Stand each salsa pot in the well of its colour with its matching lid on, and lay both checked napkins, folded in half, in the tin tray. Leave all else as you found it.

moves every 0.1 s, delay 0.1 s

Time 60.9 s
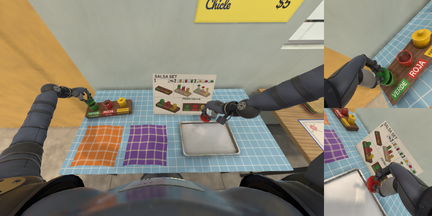C555 R563629328500600500451500587008t515534624i524558626m506557625r490543556l478542551e607509290 L373645371500600500482500402008t515465625i524441626m506443625r490457556l478458551e384596270 E500555

hold
L500506499
L500511497
L500512498
L500510499
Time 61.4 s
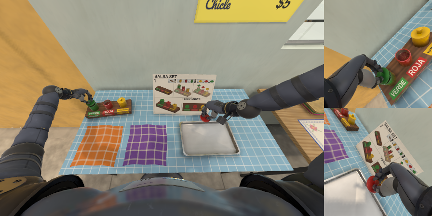C555 R563629328500600500451500587008t515534624i524558626m506557625r490543556l478542551e607509290 L373648370500600500482500402008t515465625i524441626m506443625r490457556l478458551e385597270 E500555

L500509500
L500508500
hold
hold
hold
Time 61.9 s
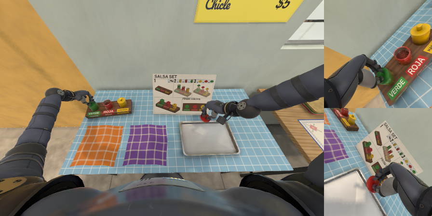C555 R563629328500600500451500587008t515534624i524558626m506557625r490543556l478542551e607509291 L373651370500600501482501402009t515466625i525440626m506443625r490457556l478458551e385598270 E500555

Lt503486496i498510497m500505498
Lt501495499i499503499m500502499
L500501500t500501500i500499500m500499500
L500500500t500502500i500498500m500498500
L500498500t500503500i500497500m500497500
L499494500t500504500i500496500m500496500
L499486500t500508499i499492499m500491500r500502503l500501504
L500479500i499494499r500503504l500501503
L501476499t500504500r500501505l501502506
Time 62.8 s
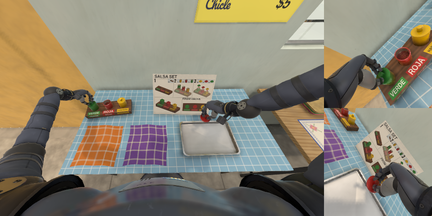C555 R563629328500600500451500587008t515534624i524558626m506557625r490543556l478542551e607509290 L373647370500600500482500402023t515472624i524433625m506435625r490458558l478459553e384596270 E500555

L503475498r500501503l500500503
L516477490499502499500l500500503
L532481480499505499500i500501500r500500502l500500502
L542486473500507500500r500500502
L546490470500507500500r500500502
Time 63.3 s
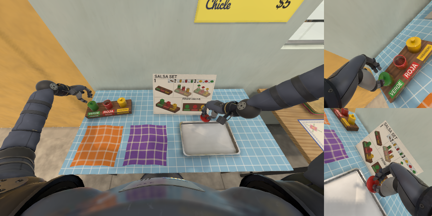C555 R563629328500600500451500587008t515534624i524558626m506557625r490543556l478542551e607509290 L382635364500600500478500403028t515475625i524432625m506432625r490460563l478460558e379595261 E500555

Ri497487495m500494498 L548493470500507500500r500500502l501500501
L548494470500508499500r500500502
L548495470499508499500r500500502
L547495470499507499500l500501501
L547495470500507499500
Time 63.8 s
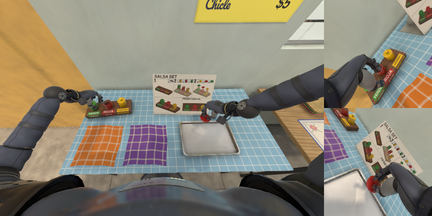C555 R563629328500600500451500587008t515534624i524558626m506557626r490543556l478542551e607509290 L410631346500600500463500407028t515475625i524432625m506432625r490460566l479460559e377595249 E500555

L547496471500507500500
L547496471499507500500
L546497471499507499500
L540497475500506499500
L531498481500505500500
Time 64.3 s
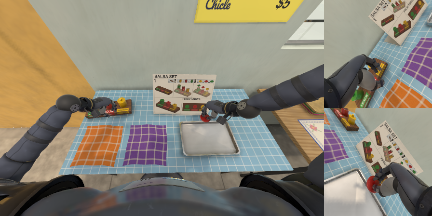C555 R563629328500600500451500587008t515534624i524558626m506557626r490543556l478542551e607509290 L432629332500600500453500412028t515475625i524432625m506432625r490460566l478461560e378598246 E500555

L517499489
hold
hold
hold
B500500502
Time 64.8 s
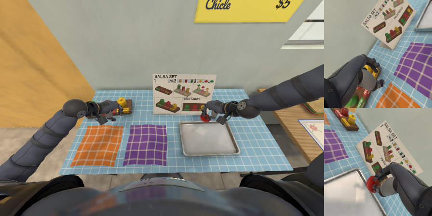C555 R563629328500600500451500587008t515534624i524558626m506557626r490543556l478542551e607509290 L438629328500600500450500413028t515475625i524432625m506432625r490460566l478461560e379599246 E500555

B500500510
B500500522
R499500500500499500500 B500500534
B500500545
R498499500 L498500499 B500500554
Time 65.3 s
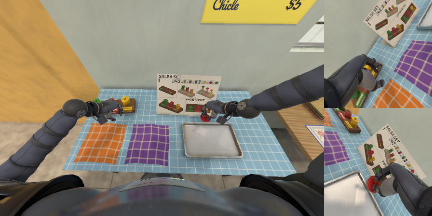C555 R563629328500600500450499587008t515534624i524558626m506557626r490543556l478542551e606510292 L438629328500600500450500413028t515475625i524432625m506432625r490460566l478461560e378599243 E500555

B500500562
R499500500 B500500569
R499500500 B500500574
B500500577
B500500578
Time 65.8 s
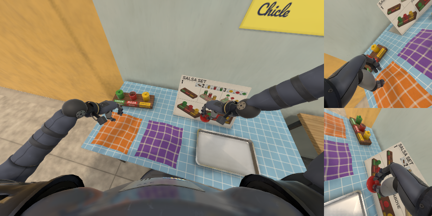C555 R563629328500600500450500587008t515534624i524558626m506557626r490543556l478542551e605509294 L438628328500600500450500413028t515475625i524432625m506432625r490460566l478461560e378599242 E500555

B500500579
B500500577
B500500574
B500500568
L500500500 B500500561
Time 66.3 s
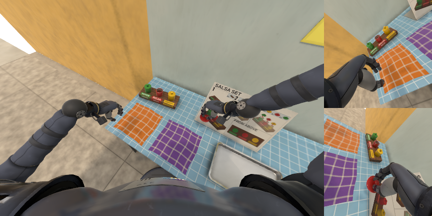C555 R563629328500600500450500587008t515534624i524558626m506557626r490543556l478542551e607509290 L438629328500600500450500413028t515475625i524432625m506432625r490460566l478461560e379599245 E500555

B500500552
B500500543
L501500500 B500500533
R502500500 B500500521
B500500510
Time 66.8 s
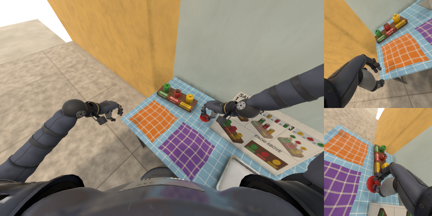C555 R563629328500600500450500587008t515534624i524558626m506557626r490543556l478542551e607509291 L438629328500600500450500413028t515475625i524432625m506432625r490460566l478461560e379599245 E500555

R502500499 L502499500
hold
L501500500
hold
hold
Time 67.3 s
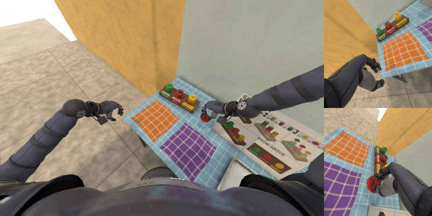C555 R563629328500600500450500587008t515534624i524558626m506557626r490543556l478542551e607509290 L438629328500600500450500413028t515475625i524432625m506432625r490460566l478461560e379599246 E500555

hold
hold
hold
R501498500
R504496500500499500500
R507493500t502517494i498488495m500494497
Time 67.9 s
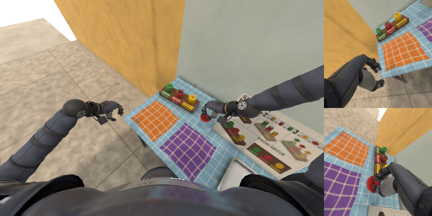C555 R564628328500600500449500586008t515534624i524558626m506557626r490543556l478542551e608509289 L438629328500600500450500413028t515475625i524432625m506432625r490460566l478461560e379599246 E500555

R510490500500498500500
R512488499500497500500
R515486498500496500500
R517485495500495500500
R518485491500494500500e517495469
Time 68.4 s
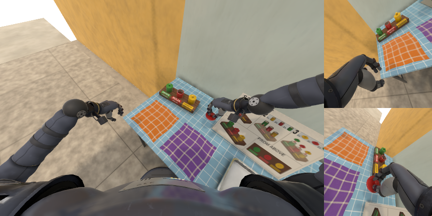C555 R572621326499600500443499582008t515534624i525558625m506557625r490543556l478542551e615506277 L438629328500600500450500413028t515475625i524432625m506432625r490460566l478461560e379599246 E500555

R517488488500492500500e519500468
R513493486500491500500
R509498486500490499500
R505502488499490499500e521520475
R501504491499492500500e522528476
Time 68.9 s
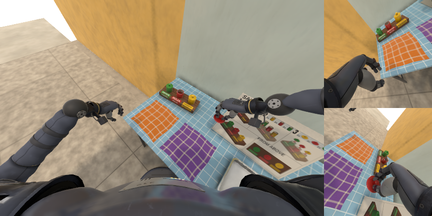C555 R577619320500600500431500572008t515534624i525558625m506557625r490543556l478542551e626511262 L438629328500600500450500413028t515475625i524432625m506432625r490460566l478461560e379599246 E500555

R499504494500493500500e523536475
R499504495500494500500e523543473
R499504496500495500500e520548474
R498504497500495500500e517551474
R497504498500495500500e511553479
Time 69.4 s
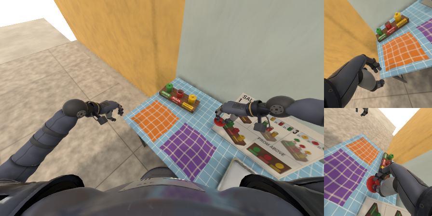C555 R576621317500600500424500565008t515534624i525558625m506557625r490543556l478542551e637534248 L438629328500600500450500413028t515475625i524432625m506432625r490460566l478461560e379599246 E500555

R496504498500496500500e506547483
R496504498500495499500e503536490
R494505499500494499500e500529496 Le500500501
R492507499500493500500
R489508501500491500500
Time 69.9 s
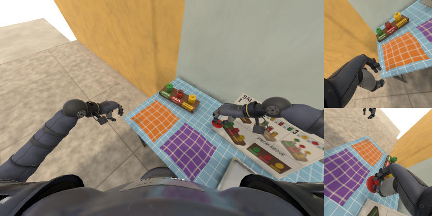C555 R573624317500600500417500556008t515534624i525558625m506557625r490543556l478542551e639554243 L438629328500600500450500413028t515475625i524432625m506432625r490460566l478461560e379599246 E500555

R487510502500489500500e495535508
R485509505500489500500e493534512
R485506507500490500500
R487505507500492500500
R489503506500493500500
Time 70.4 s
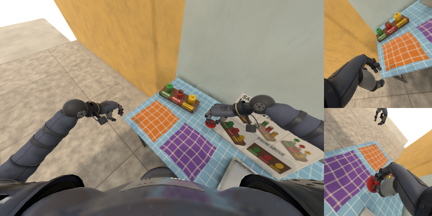C555 R566628319500600500408500540008t515534624i525558625m506557625r490543556l478542551e635572248 L438629328500600500450500413028t515475625i524432625m506432625r490460566l478461560e379599246 E500555

R491502505500495500500t503518494m500493497
R494501504500497500500
R497501502500498500500
hold
hold
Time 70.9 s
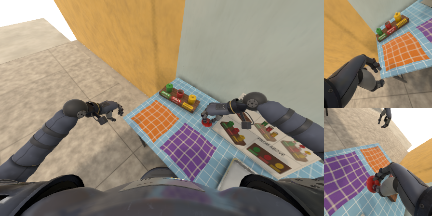C555 R563629321500600500406500534008t515534624i525558625m507557626r490543556l478542551e633577252 L438629328500600500450500413028t515475625i524432625m506432625r490460566l478461560e379599246 E500555

hold
R495501515500505500500
R490503531500510500500
R486505544500513500500
R484506549500515500500
R483506551501516500500
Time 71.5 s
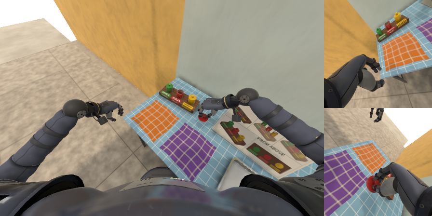C555 R559631335500600499412500548008t515534624i525558625m507557626r490543556l478542551e625589263 L438629328500600500450500413028t515475625i524432625m506432625r490460566l478461560e379599246 E500555

R483507551501516500500
R484507551501516500500
R484507552501517500500
R484508552501517500500
R484508552501516500500
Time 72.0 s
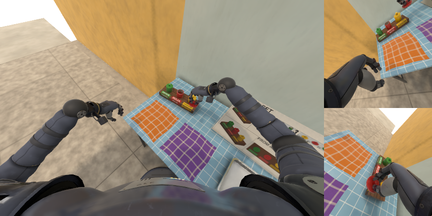C555 R550635362500600499431500572008t515534624i525558625m507557626r490543556l478542551e607597282 L438629328500600500450500413028t515475625i524432625m506432625r490460566l478461560e379599246 E500555

R484509551501516500500
R484509551501516500500
R484511551501516499500
R484512549501516499500t504518494
R487513541501514500500
